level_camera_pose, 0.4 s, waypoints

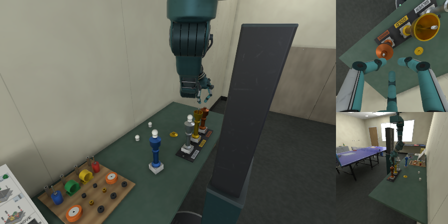R 229 435 986, 2 100 -2, -99 2 11, 31, tips 0 -24 152, 21 12 152, -20 12 152. Base. Camera 697, 0 47 88, 100 -1 0
R557609496502600498401502511031t500500500i500500500m500500500 B500500500

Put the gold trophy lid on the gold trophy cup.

R535624496504600496405502468031
